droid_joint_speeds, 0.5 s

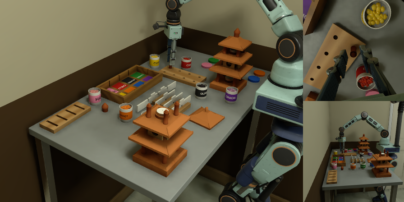R joints 24 47 28 83 -24 56 -38, 599 -59 64, -1 0 -100, 75 -67 -1, 33. Torso joints 399. Base. Camera -194 1317 748, 47 -72 -51, -83 -56 4

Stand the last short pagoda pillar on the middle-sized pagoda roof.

[0.00, 0.01, 0.00, 0.00, 0.00, -0.01, 0.00, 0.92, 0.000, 0.000, 0.000, 0.000]
